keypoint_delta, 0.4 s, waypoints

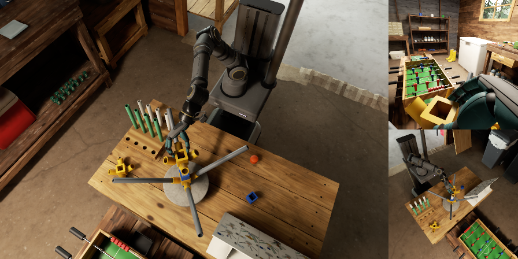R -78 818 378, 16 75 -64, -96 -3 -27, 39, tips 14 12 105, 18 64 106, 3 64 107. Base. Camera 1918, -3 87 50, 100 3 0

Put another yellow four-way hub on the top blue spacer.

R501566500485499497514500505t501513499i500495499m500492498 B500500500
